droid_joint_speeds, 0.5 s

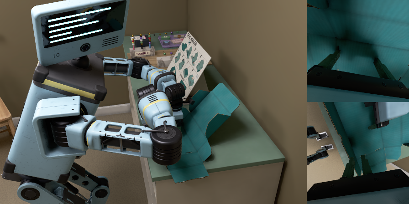R joints 116 31 -90 128 75 -91 9, 404 -80 105, 22 3 -98, 98 -4 22, 21. L joints 101 19 -83 92 73 -91 72, 503 53 15, 1 0 -100, 0 -100 0, 102. Torso joints 386. Base. Camera 232 -1115 918, 12 84 -53, 98 -17 -5

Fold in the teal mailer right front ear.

[-0.21, 0.64, 0.15, 0.27, 0.33, 0.22, 0.07, 1.00, 0.00, 0.00, 0.00, 0.00, 0.00, 0.00, 0.00, 0.07, 0.000, 0.000, 0.000, 0.000]
